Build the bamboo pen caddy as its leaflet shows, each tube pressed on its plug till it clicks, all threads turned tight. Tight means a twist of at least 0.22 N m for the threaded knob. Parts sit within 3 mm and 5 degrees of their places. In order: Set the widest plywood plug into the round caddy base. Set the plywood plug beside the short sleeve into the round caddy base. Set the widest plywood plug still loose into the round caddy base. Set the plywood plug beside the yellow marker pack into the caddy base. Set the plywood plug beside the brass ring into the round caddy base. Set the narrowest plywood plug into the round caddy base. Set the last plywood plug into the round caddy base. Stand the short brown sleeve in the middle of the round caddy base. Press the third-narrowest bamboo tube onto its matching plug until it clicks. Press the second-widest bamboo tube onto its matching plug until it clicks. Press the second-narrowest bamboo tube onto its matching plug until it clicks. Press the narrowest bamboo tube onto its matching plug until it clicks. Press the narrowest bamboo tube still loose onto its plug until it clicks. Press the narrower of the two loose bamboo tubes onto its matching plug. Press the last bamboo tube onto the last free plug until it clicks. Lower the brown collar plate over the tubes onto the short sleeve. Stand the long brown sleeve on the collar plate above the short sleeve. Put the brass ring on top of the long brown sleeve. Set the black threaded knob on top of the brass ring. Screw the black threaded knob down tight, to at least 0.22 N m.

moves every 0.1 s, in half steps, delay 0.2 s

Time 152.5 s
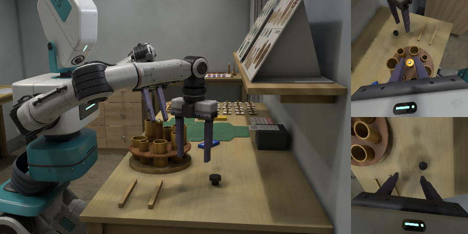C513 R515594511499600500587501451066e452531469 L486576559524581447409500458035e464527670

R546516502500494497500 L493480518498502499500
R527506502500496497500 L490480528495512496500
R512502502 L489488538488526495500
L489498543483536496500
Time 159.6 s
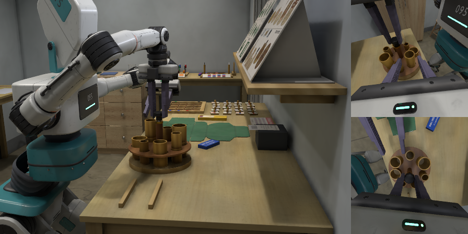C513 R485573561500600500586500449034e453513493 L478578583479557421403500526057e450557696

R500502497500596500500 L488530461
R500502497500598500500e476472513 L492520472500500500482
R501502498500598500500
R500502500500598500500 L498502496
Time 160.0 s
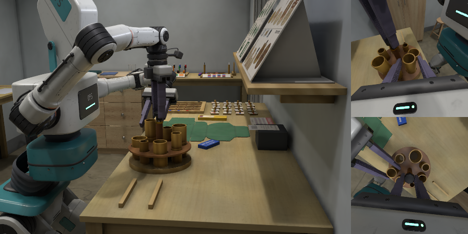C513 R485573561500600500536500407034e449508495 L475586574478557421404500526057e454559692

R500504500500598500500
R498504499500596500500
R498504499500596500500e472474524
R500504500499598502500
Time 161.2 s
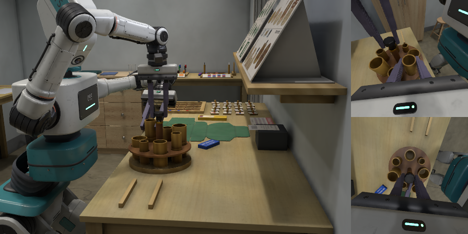C513 R485573561500600501400500506034e435495505 L475587572478557421404500526042e455559691

hold
R499500502500494500500
R500500500500464500500
R500500500500432500500
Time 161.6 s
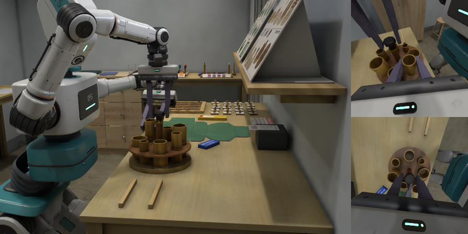C513 R485573560500600500400500507044e435495506 L475587572478557421404500526042e455559691

R500500500500408500500
R500500500500396500500
R500500500500392500500
R500500500500392500500
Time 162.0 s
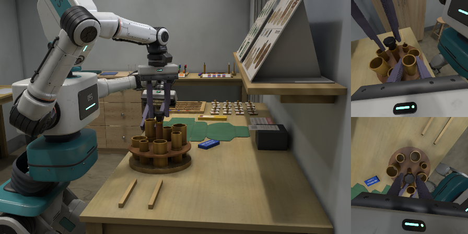C513 R485573561500600500407500462044e439498502 L475587572478557421404500526042e455559691

R500502500500392500500
R500502500500390500500e525526482
R500500500502390501500
R500500500502392501500
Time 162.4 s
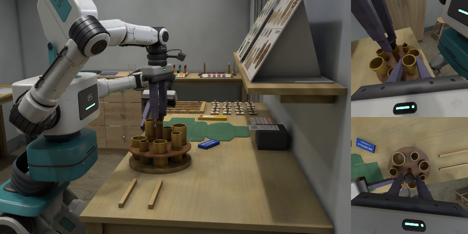C513 R485573561500600500465500406044e446504497 L475587572478557421404500526042e455559691

R500500500500392500500
R500500500500390500500e519524493
R500500500500390500500
R500500500500390500500
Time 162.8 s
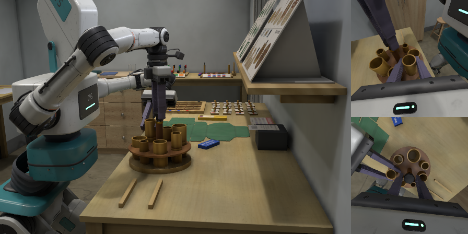C513 R485573561500600500546500411044e451511494 L475587572478557421404500526042e455559691

R500502500500390500500
R500502500500392500500
R500500500500392500500e514522499
R500500500500390500500
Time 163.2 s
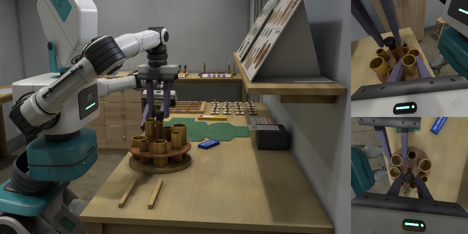C513 R485573561500600500597500476044e456517492 L475587572478557421404500526042e455559691

R500500500500390500500
R500500500500392500500
R499500502499392502500e503504503
R499500502499390502500e499498504
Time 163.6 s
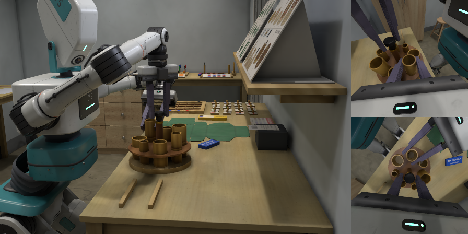C513 R485573560500600500583500556044e459523492 L475587572478557421404500526042e455559691

R500500500500390500500e499498502
R501502498500390500500e500502500
R500500500500390500500e498498499 Le499494502
R500500500500392500500e500498500
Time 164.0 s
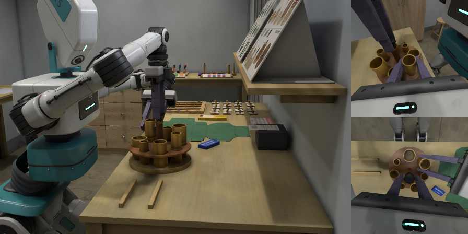C513 R485573561500600500515500599044e460524492 L475587572478557421404500526042e455559691

R500498500500402500500
R500500500500418500500
R500500500500452500500
hold
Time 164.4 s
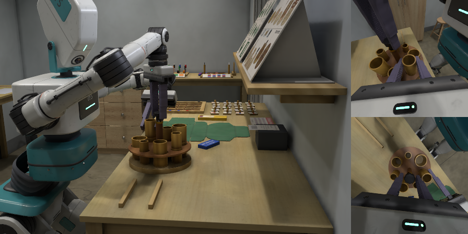C513 R485573561500600500439500579044e460525492 L475587572478557421404500526042e455558692

R500500500
hold
hold
hold
R500500500500500500480
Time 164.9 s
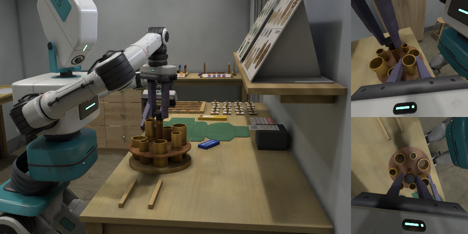C513 R485573561500600500424500565044e461526492 L475587572478557421404500526042e455558692

hold
hold
hold
hold
hold
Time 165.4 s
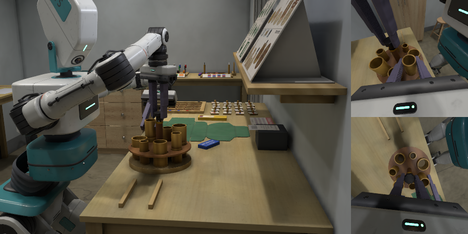C513 R485573561500600500424500564034e461526492 L475587572478557421404500526042e455558692

R501500498500518500500
R501500498500552500500e491484498
R501500498500580500500
R501500498500596500500
R501500498500606500500e484474500
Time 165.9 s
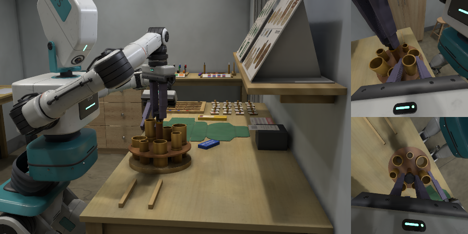C513 R485573561500600500443500582034e461525492 L475587572478557421404500526042e455558692

R501500498498608499500
R501500498498608499500
R501500498500608500500e480472502
R501500498500608500500
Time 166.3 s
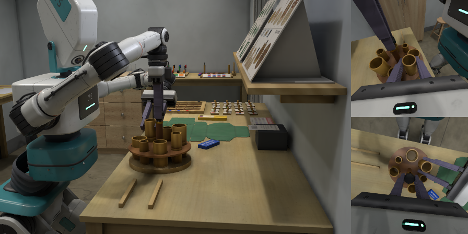C513 R485573561500600500518500598034e458520492 L475587572478557421404500526042e455558692

R501500498498608499500
R501500498498608499500e479470509
R501500498500608500500
R501500498500608500500
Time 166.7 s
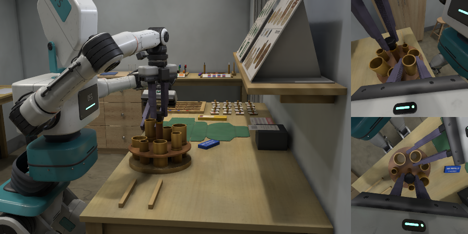C513 R485573561500600500584500554034e454514493 L475587572478557421404500526042e455559692

R501500498497608500500e474468515
R501500498497608500500
R501500498500608500500
R500500497500608500500e472470518
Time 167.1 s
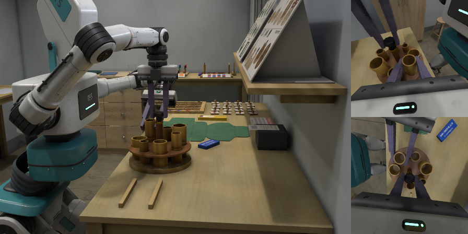C513 R485573561500600500597500475034e449508495 L475587572478557421404500526042e455559691

R500500497500608500500
R501500498500608500500
R500500500499606502500e471470528
R500500500500606500500
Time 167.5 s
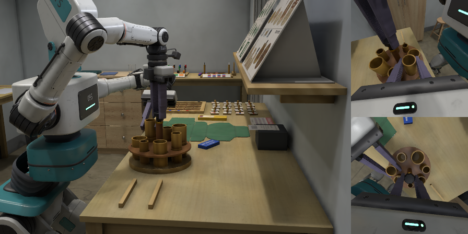C513 R485573561500600500547500412034e443502498 L475587572478557421404500526042e455559692

R501500498500608500500e481484516
R501500498500608500500e495496506
R501500498500608500500e497498503
R500500500500608500500e500500500
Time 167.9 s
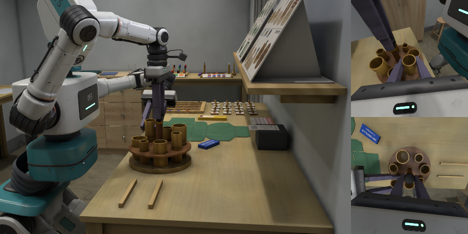C513 R485573561500600500468500405034e438497503 L475587572478557421404500526042e455558691

R500500500500606500500e500500500
R501500498500600500500e501502498
R500500500500590500500
R501500498500566500510
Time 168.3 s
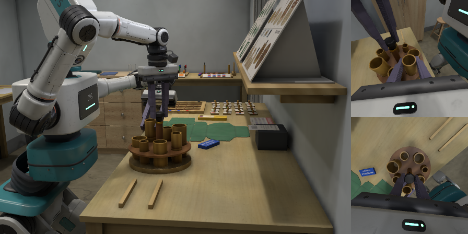C513 R485573561500600500409500458034e437496503 L475587572478557421404500526042e455558692

R501500498500530500500
hold
hold
R500500500
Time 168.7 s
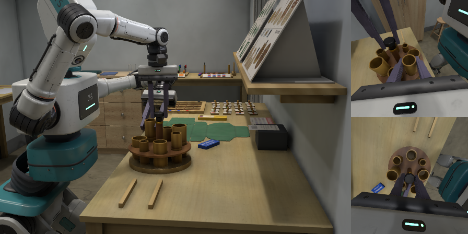C513 R485573561500600500400500496034e435495505 L475587572478557421404500526042e455559692

hold
R499502502500482500500
R500502500500448500500
R500500500500418500500
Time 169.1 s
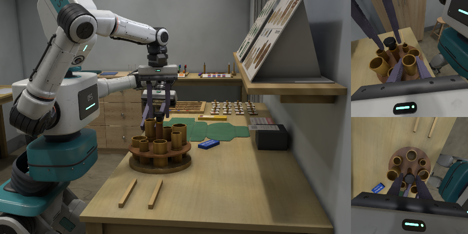C513 R485573561500600500400500494044e435495505 L475587572478557421404500526042e455559691

R500498500500402500500
R500500500500394500500
R500500500500390500500
R500500500500390500500
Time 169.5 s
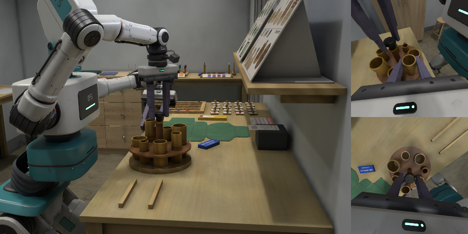C513 R485573561500600500424500435044e440499500 L475587572478557421404500526042e455559692

R500500500500392500500e524526484
R500500500500392500500
R500500500500390500500
R500502500500390500500
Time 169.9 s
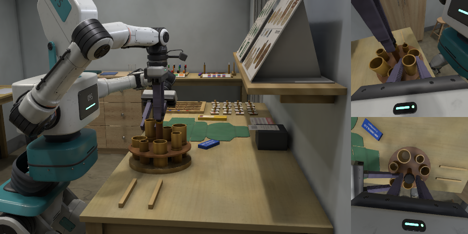C513 R485573561500600500497500400044e447506496 L475587572478557421404500526042e455559692

R500502500500392500500e521526491
R500500500500392500500
R500500500500390500500
R500500500500390500500
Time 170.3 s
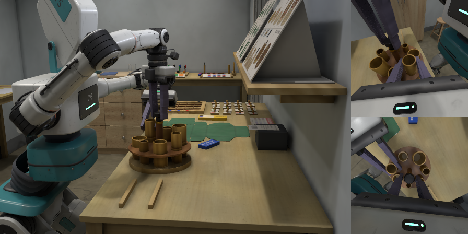C513 R485573561500600500572500431044e452512493 L475587572478557421404500526042e455558692

R500500500500390500500e515524497
R500500500500390500500
R498500499499392502500
R500500500499392502500
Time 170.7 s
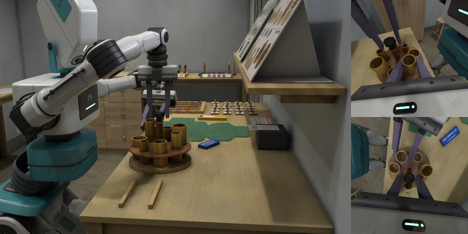C513 R485574561500600500600500508044e456518492 L475587572478557421404500526042e455559692

R499500502500390500500e514522502
R500500500500390500500e506510500
R501500498500392500500e500500500
R500500500500392500500e500498500
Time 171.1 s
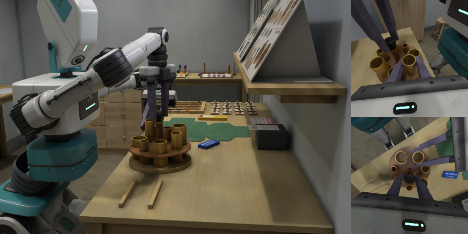C513 R485573561500600500561500579044e460524492 L475587572478557421404500526042e455559692

R500500500500390500500e500498500
R500502500500390500500e499498502
R500500500500390500500e499498502
R500500500500396500500
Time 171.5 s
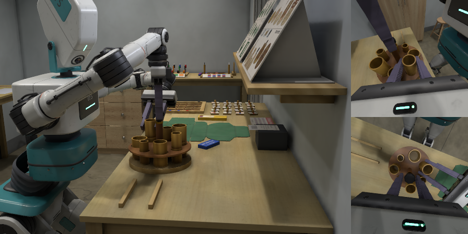C513 R485574560500600500482500598044e460524492 L475587572478557421404500526042e455558692

R500500500500408500500
R499500502500434500500
R500500500500470500500
hold
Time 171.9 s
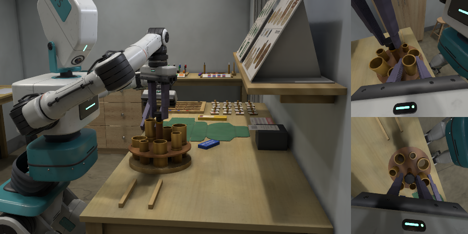C513 R485574561500600500421500561044e461526492 L475587572478557421404500526042e455559692

R500500500
hold
R500500500500500500480
R500500500e496492502
hold
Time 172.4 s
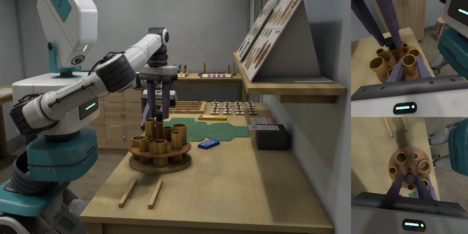C513 R485574561500600500417500555044e462527492 L475587572478557421404500526042e455559692

hold
hold
hold
R500500500500520500500
R500500500498552499500
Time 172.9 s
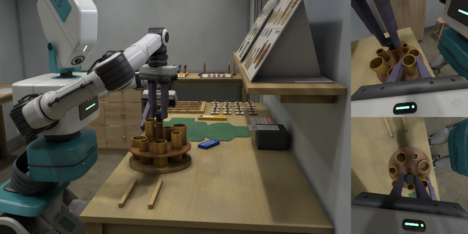C513 R485574561500600500417500555034e461527492 L475587572478557421404500526042e455559691

R500500500498580499500
R501500498500598500500
R501500498500608500500e484472500
R501500498498610499500
